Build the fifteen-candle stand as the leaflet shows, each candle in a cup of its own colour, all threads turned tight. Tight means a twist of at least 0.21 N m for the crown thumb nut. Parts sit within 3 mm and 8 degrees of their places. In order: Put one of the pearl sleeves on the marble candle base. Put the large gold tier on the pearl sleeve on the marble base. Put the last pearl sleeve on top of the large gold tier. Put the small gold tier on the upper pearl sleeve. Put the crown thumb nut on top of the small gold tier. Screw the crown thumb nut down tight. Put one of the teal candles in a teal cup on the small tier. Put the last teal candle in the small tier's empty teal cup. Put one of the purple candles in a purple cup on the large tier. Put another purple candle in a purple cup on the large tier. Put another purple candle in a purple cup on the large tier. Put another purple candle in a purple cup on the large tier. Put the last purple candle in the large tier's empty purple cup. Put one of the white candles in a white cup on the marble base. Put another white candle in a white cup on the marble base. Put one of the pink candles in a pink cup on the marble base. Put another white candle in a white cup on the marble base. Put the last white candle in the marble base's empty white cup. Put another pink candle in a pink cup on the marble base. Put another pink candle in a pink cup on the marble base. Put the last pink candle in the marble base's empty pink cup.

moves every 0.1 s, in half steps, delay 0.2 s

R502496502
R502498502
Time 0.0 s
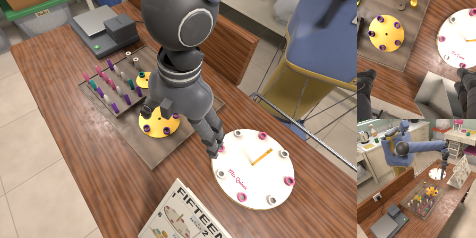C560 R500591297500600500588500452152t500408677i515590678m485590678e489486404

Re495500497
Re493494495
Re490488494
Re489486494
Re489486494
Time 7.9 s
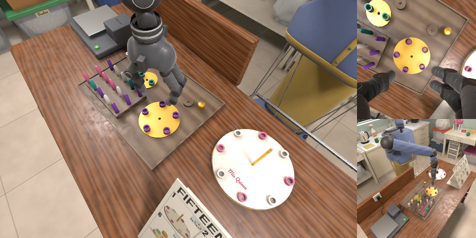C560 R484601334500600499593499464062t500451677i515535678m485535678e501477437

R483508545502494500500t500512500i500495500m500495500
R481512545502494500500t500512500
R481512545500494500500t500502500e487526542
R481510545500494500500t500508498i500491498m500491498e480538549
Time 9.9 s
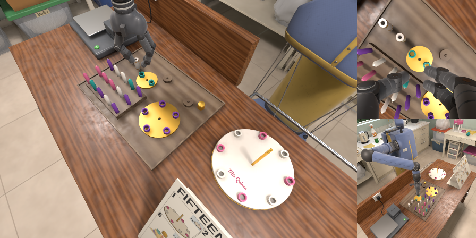C560 R461615384500600499599500483027t500475677i515524678m485524678e498494482

R483510543500496500500
R483510543500494500500
R484508540
R487504534500496502500e504508520
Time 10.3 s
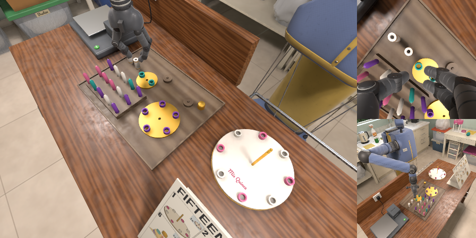C560 R457618394500600500599499487027t500475677i515524678m485524678e499497490

R490504527e505502515
R494502518500498500500e502506510
R496500511
R499498506
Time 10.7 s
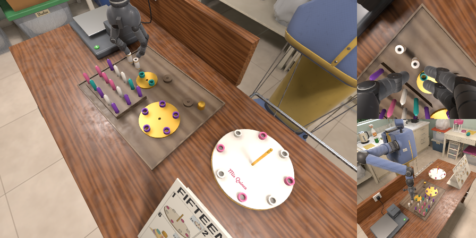C560 R454620401500600500599500490027t500475677i515524678m485524678e500498494

hold
hold
R502496500
hold
hold
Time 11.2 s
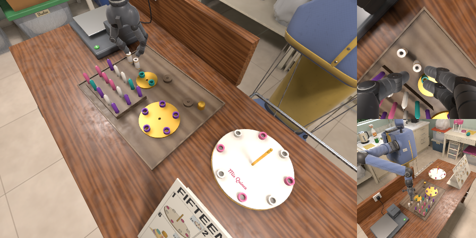C560 R453620402500600500600500490027t500475677i515524678m485524678e500498494

R504494501
hold
R504494499
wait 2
R502516500
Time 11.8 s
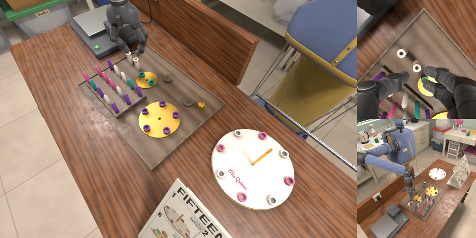C560 R453620403500600500600500490027t500475677i515524678m485524678e500498494

R500534502e485540499
R501550504e483556506
R501558504t500504500i500496500m500496500e484552501
R504548501t500505500i500495500m500495500
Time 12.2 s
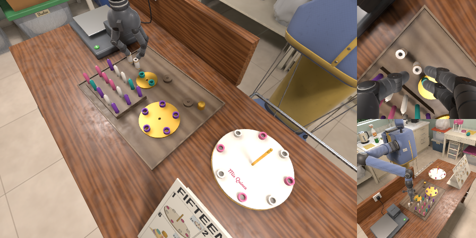C560 R453627403500600500600500490027t500475677i515524678m485524678e498504495

R504530499t500505500
R504512499t500505500i500495500m500495500
Rt500505500i500495500m500495500
Rt500505500i500495500m500495500
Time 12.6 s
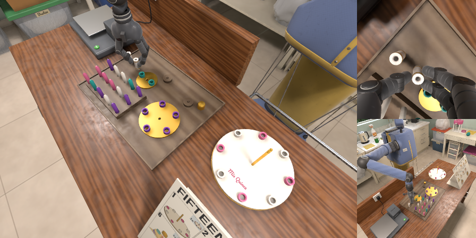C560 R453635403500600500600500490016t500480677i515519678m485519678e497509494

Rt500499500i500501500m500495500
Rt500501500i500499500m500499500
Rt500505498i500496499m500499499
Rt500508497i500494498m500498498
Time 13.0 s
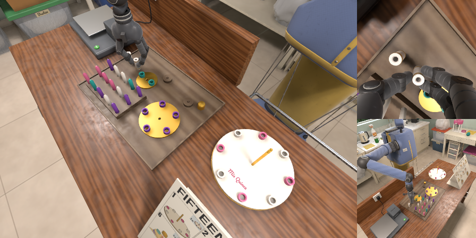C560 R453635403500600500600500490013t500481677i515518678m485515678e497509495

R504494499t500506498m500497499
R504478499t500506498
R503458497m500496499
R512446489
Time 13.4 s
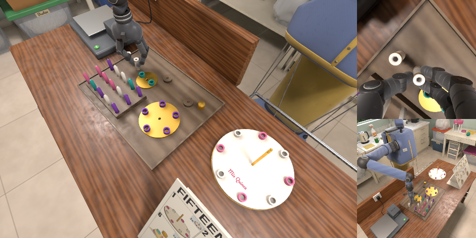C560 R453633403500600500600500490010t500484676i515517678m485515678e497509495

R525444476i500494498e504474489
R543446454e500470473
R560452436502502500500e495472460
R570460425502504500500t500506498e492478453
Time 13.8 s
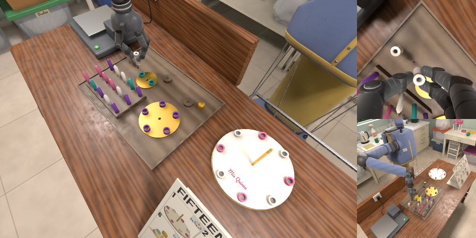C560 R458622398500600499600500490009t500484676i515517678m485515678e498503493

R573466422500504500500t500507497m500495498e491480449
R573472424500504500500i500493497e490482447
R571474425e489484443
R571476423500502498500e491486439
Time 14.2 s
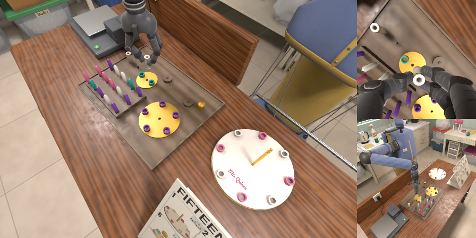C560 R473615381499600500599501487009t500484676i515517678m485515678e497497482

R573476422500504498500e492486436
R573476424500504498500e494486434
R573474422e496484433
R573476422500504498500e497486429
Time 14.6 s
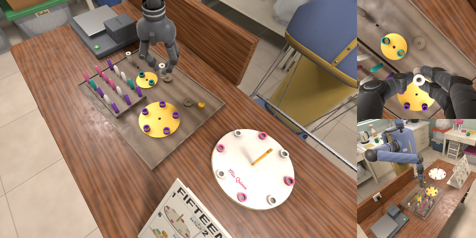C560 R488610365499600500599501485009t500484676i515516678m485514678e495492468

R571476423e500486424
R573476422500504500500e501486428
R573476422e504488423
R573476422498502500500e506488425
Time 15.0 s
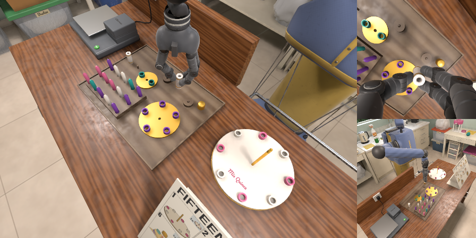C560 R503606348500600501598501482009t500484676i515516678m485514678e495488450

R573478422500502498500e509488422
R573478422500504498500e515482419
R573478422e531458417
R571476425498504500500e535456418
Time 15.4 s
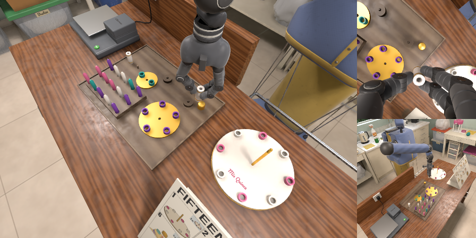C560 R519601331500600501598500480009t500484676i515516678m485514678e498483432

R573474424e529476420
R571476423500502500500e525490421
R571478423500504498500e527496418
R573478422e530494422
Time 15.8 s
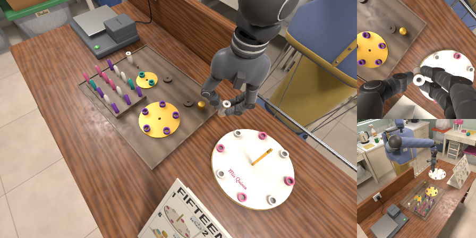C560 R534596314499600500598501478009t500484676i515516678m485514678e506476413

R573478424498502500500e534494421
R571478425498504500500e536496422
R566478430
R551482444500502500500
